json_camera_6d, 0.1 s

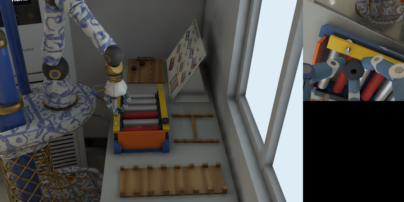R -139 37 1543, 0 82 58, 8 -58 81, 26, tips 0 -22 146, 19 10 147, -17 11 146. Base. Camera 1071, 0 -82 -57
{"arm": {"position": [-0.139, 0.037, 1.543], "rotation": [-0.997, -0.047, 0.064, 0.079, -0.577, 0.813], "gripper": 0.026, "thumb": [0.000, -0.022, 0.146], "index": [0.019, 0.010, 0.147], "middle": [-0.017, 0.011, 0.146]}, "base": [0.000, 0.000, 0.000]}

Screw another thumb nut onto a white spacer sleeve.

{"arm": {"position": [-0.143, 0.048, 1.533], "rotation": [-0.998, -0.044, 0.053, 0.069, -0.571, 0.818], "gripper": 0.011, "thumb": [0.000, -0.016, 0.145], "index": [0.011, 0.007, 0.143], "middle": [-0.010, 0.007, 0.143]}, "base": [0.000, 0.000, 0.000]}
